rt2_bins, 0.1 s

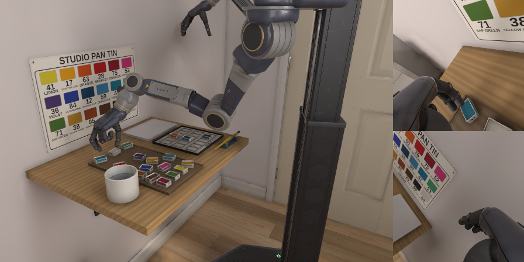R 366 -383 409, 0 0 -100, 100 0 0, 96, tips 15 -12 123, 21 106 124, 4 106 125, -13 107 122, -28 104 102. L 593 99 64, 1 1 -100, -76 -65 -1, 45, tips 15 -17 124, 23 -76 125, 6 -76 125, -10 -40 66, -21 -39 60. Base. Camera 117 965 495, 17 -91 -37, -98 -18 0

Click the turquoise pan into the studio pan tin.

0 128 128 128 128 128 128 0 128 128 128 128 128 128 128 128 128 128 128 128 128 128 128 133 132 125 128 128 130 136 128 128 128 128 128 128 128 128 128 128 128 128 128 128 128 128 128 128
